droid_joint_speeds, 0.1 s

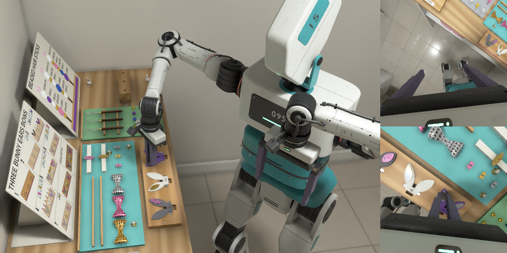R joints 102 102 -122 130 -105 76 45, 264 -415 31, 0 0 -100, -24 -97 0, 17. L joints 134 37 -98 108 129 -97 72, 347 136 358, 0 0 -100, 0 -100 0, 128. Torso joints 363. Base. Camera 1140 437 1235, -60 -47 -65, -64 77 4

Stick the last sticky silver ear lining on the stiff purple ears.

[0.00, 0.00, 0.00, 0.00, 0.00, 0.00, 0.00, 0.75, 0.00, 0.00, 0.00, 0.00, 0.00, 0.00, 0.00, 0.00, 0.000, 0.000, 0.000, 0.00]
